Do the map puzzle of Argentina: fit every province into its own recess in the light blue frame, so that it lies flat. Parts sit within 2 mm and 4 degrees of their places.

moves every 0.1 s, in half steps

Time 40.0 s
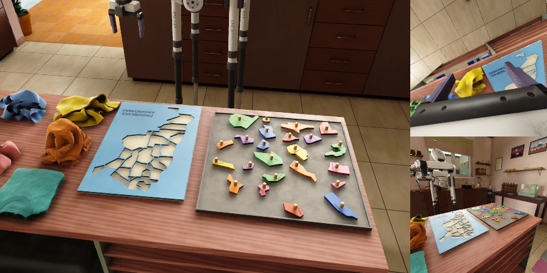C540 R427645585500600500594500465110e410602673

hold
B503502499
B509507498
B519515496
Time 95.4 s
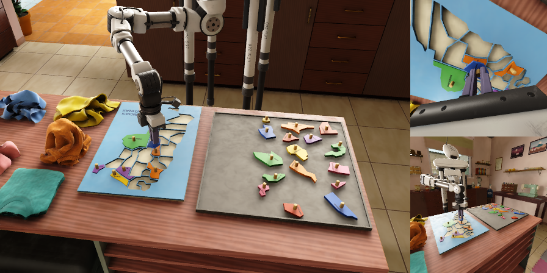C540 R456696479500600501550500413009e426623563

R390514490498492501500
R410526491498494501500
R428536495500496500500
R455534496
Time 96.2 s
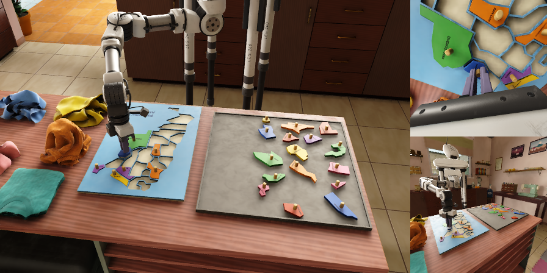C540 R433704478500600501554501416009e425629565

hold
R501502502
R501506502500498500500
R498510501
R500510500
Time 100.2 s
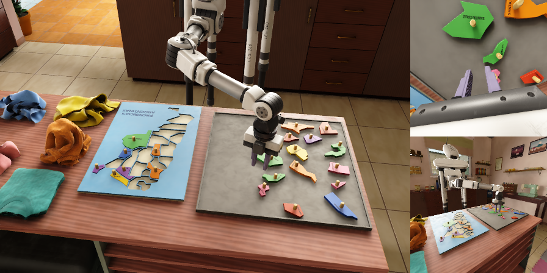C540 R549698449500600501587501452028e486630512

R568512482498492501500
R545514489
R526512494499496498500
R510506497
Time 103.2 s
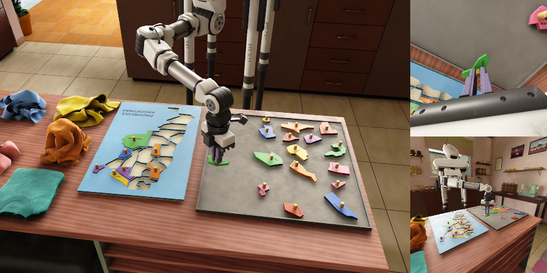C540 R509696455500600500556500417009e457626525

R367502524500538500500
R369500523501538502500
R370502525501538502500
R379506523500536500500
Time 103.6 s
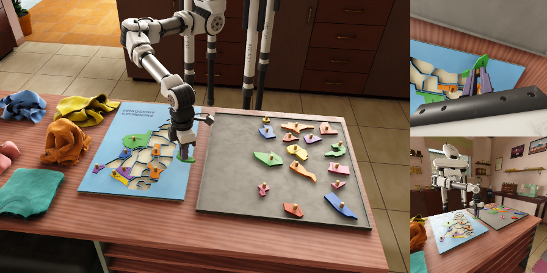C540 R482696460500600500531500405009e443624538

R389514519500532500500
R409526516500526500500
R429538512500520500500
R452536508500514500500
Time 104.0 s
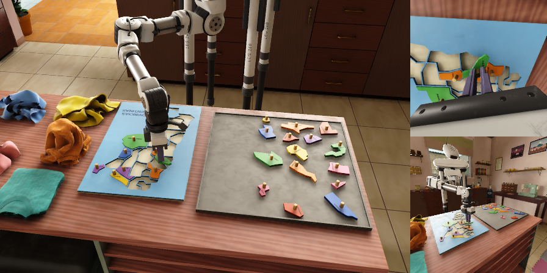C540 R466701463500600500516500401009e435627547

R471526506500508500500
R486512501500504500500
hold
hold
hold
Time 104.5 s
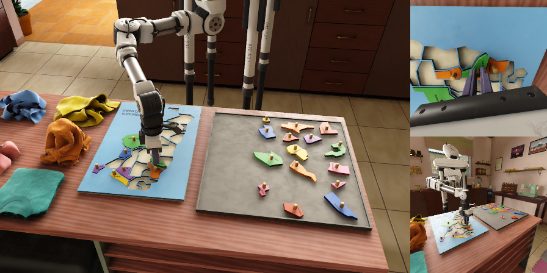C540 R462705464500600500512500401009e434628548

R501502502
R500506500
R500510500
R502510499
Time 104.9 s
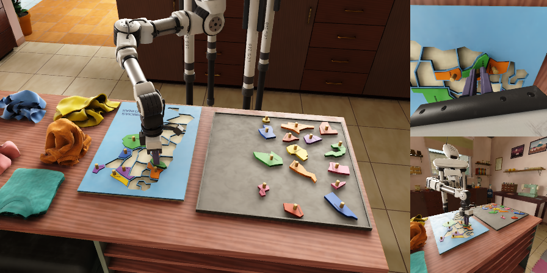C540 R462706464500600500512500401009e434629548

hold
R500502500
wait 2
R500504500
R500506500500500500519
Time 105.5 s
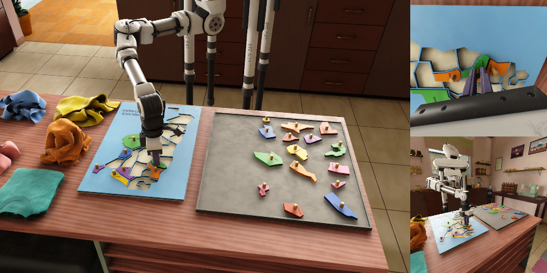C540 R462707464500600500512500401009e434630548

hold
hold
hold
hold
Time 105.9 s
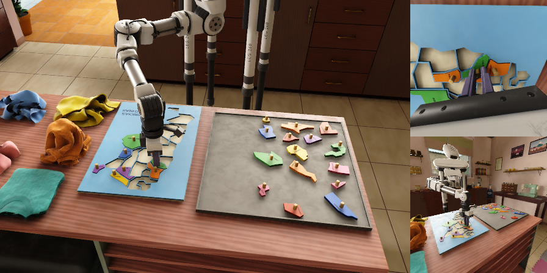C540 R462707464500600500512500401019e434630548

hold
hold
hold
R512478505
R527458511
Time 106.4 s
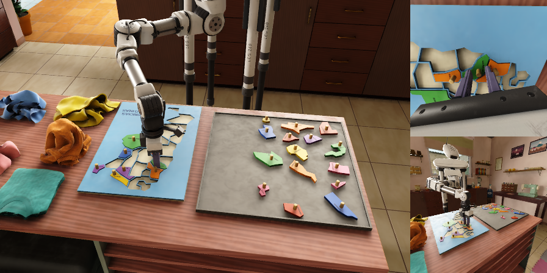C540 R463706464500600500512500401028e434629548

R553452523500502500500
R576460533
R597476542501502502500e506484495
R609490544500502500500e510490490
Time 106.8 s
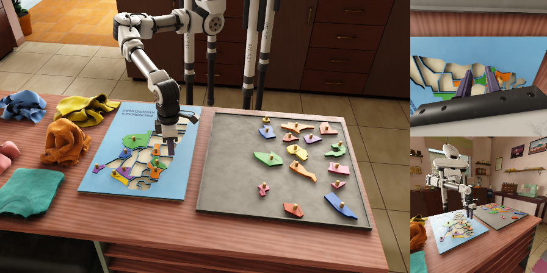C540 R477698470500600500510500401028e435623548

R615500548500504500500
R615500551
R615500551502502499500
R615500548502502499500
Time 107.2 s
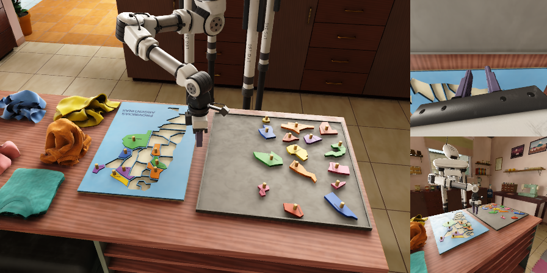C540 R498698479499600500509500400028e439621543

R615500548
R615500548500502500500
R613500549500504500500
R613500549
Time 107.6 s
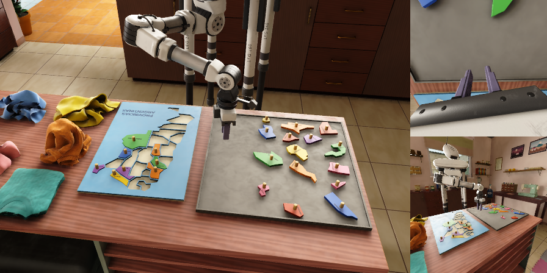C540 R524698490499600500506500400028e448620534

R615500548502502499500
R614500546502504499500
R606500547
R597502542
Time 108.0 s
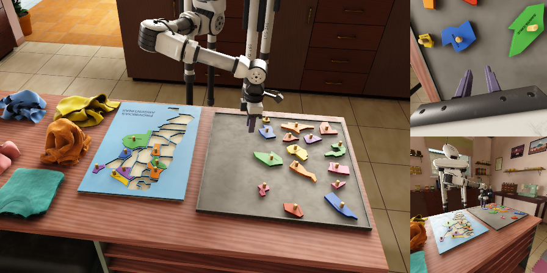C540 R547698499499600500504500400028e463620523

R579506533499502498500
R562512524
R541512518
R525510511
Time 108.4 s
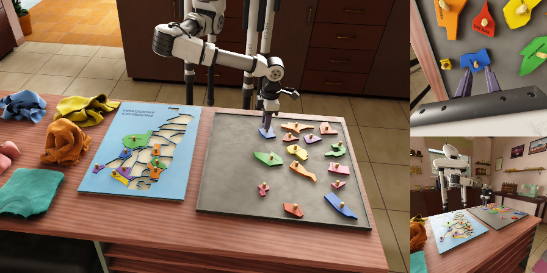C540 R561699505499600500503500400028e474621517

R511506504
hold
hold
hold
R500514500
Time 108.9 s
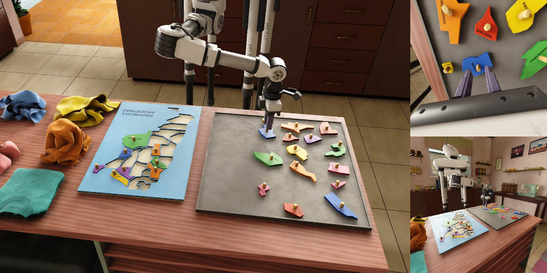C540 R562700505499600500503500400028e475621516

R500526500
R500530500
R500524500500500500472
R500516500
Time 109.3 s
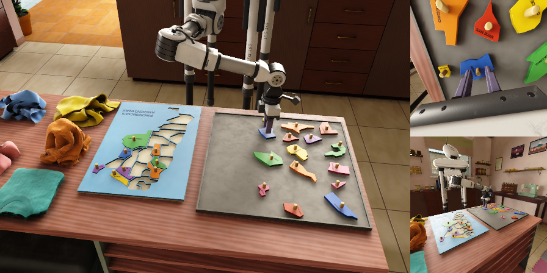C540 R562706505499600500503500400028e475624516

R500508500
hold
hold
hold
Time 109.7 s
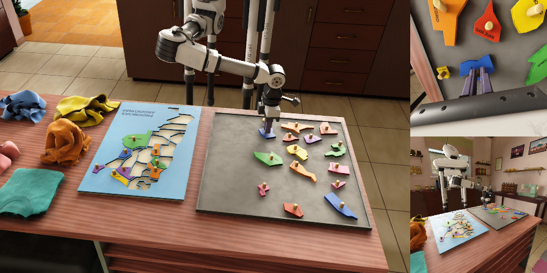C540 R562707505499600500503500400009e476625516

hold
hold
R492478499
R482456497500502500500
R458448490500504500500
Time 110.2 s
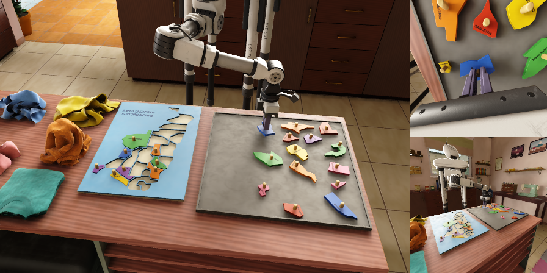C540 R560701505499600500502500400009e474622517

R432458484500508500500
R404474475500510500500
R386488472501510502500
R376496470501512502500
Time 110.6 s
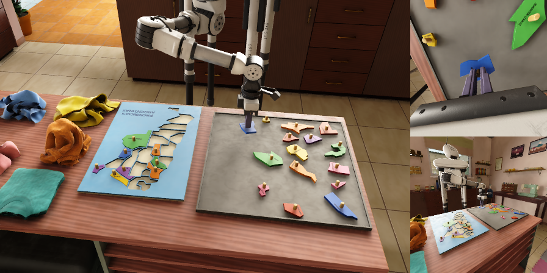C540 R539696500499600500496500400009e458618526

R376500470500512500500
R375500468500512500500e421506571
R375500468500512500500
R375500468500512500500
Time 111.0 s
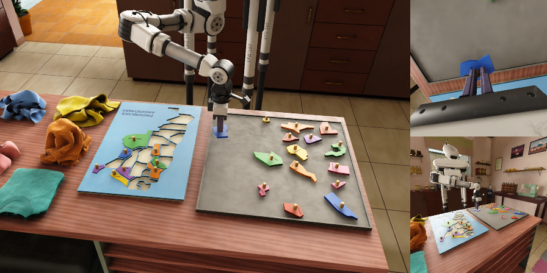C540 R514696494500600500487500401009e441619541

R376500470500512500500
R376500470500512503500
R376502470500512503500
R385506471500512500500
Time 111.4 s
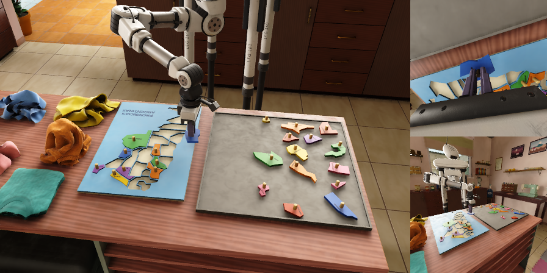C540 R488696488500600500479500402009e432619554

R396514475500512500500
R414528478500508500500
R432538484498506501500
R454534489498504501500
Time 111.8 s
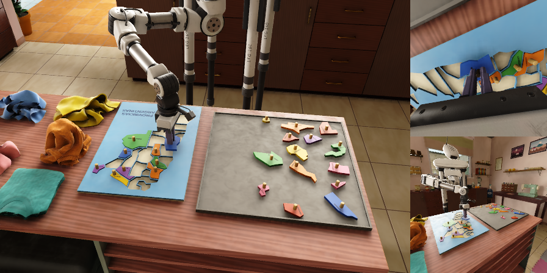C540 R471702484500600500473500404009e428623560

R471524493
R489512496500502500500
hold
hold
R500500500
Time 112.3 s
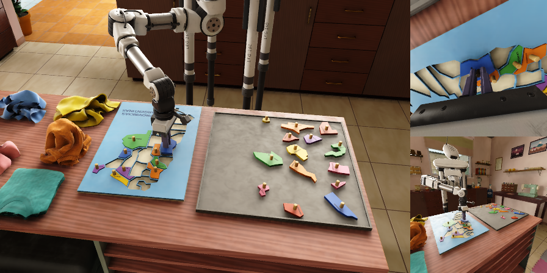C540 R469704483500600500472500404009e427624561

hold
R500504500
R500506500
R500508500
R500508500
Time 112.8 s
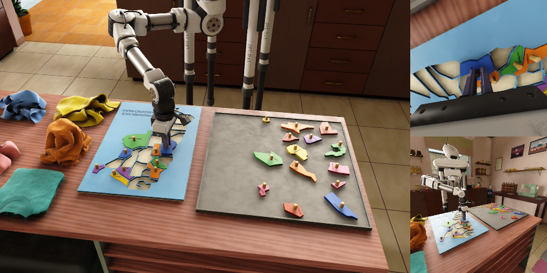C540 R469705483500600500472500404009e427625560

R500506500
hold
hold
R498504501
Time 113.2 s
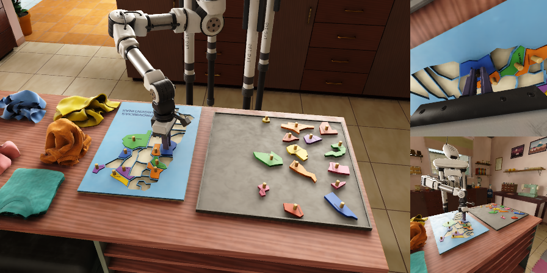C540 R469706483500600500472500404009e427625560

R498506501500500500519
R500506500
hold
hold
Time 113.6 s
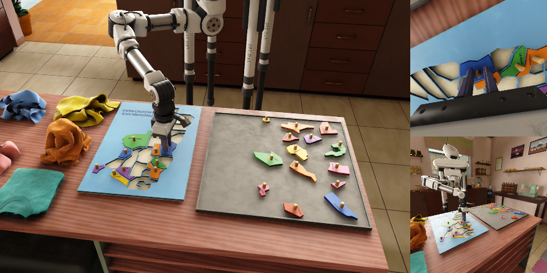C540 R469707483500600500472500404028e427626560

hold
hold
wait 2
R504478502
R509456505
